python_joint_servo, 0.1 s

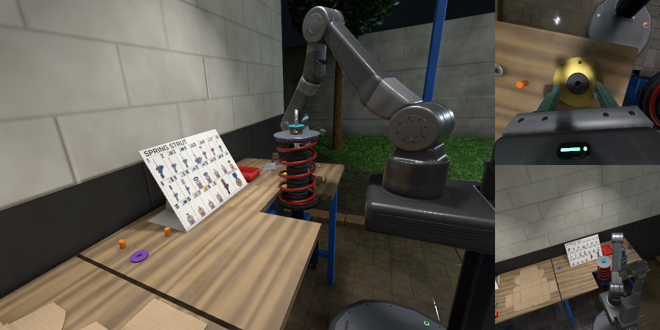R joints 25 52 95 -14 46 -30, 409 -272 67, -25 -7 -97, -27 96 0, 67. Torso joints 518. Base. Camera 165 751 418, 47 -83 -30, -88 -47 -8
arm.servo_j([0.431, 0.903, 1.659, -0.236, 0.798, -0.521])
arm.gripper.move(0.067)
torso.move(0.518)
base.move(0.000, 0.000, 0.000)

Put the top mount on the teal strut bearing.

arm.servo_j([0.438, 0.954, 1.672, -0.254, 0.736, -0.503])
